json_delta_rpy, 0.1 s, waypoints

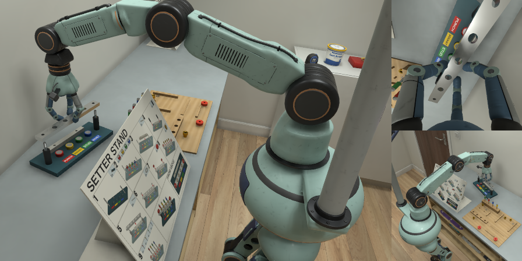R 675 -56 125, -3 1 -100, 97 -25 -3, 31, tips 0 -28 147, 17 11 146, -19 12 145. Base. Camera 172 728 688, 10 -83 -56, -98 -18 10

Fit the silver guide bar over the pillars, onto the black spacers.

{"arm": {"position": {"x": -3.9, "y": 3.1, "z": -11.4}, "rotation": {"roll": -0.5, "pitch": 0.1, "yaw": -1.3}, "grip": 0.11, "thumb": {"thumb_x": 0.0, "thumb_y": 9.4, "thumb_z": -3.3}, "index": {"index_x": -1.1, "index_y": -7.3, "index_z": -2.1}, "middle": {"middle_x": -0.3, "middle_y": -5.2, "middle_z": -1.1}}, "base": {"forward": 0.6, "left": -0.1, "turn_left": 0.0}}
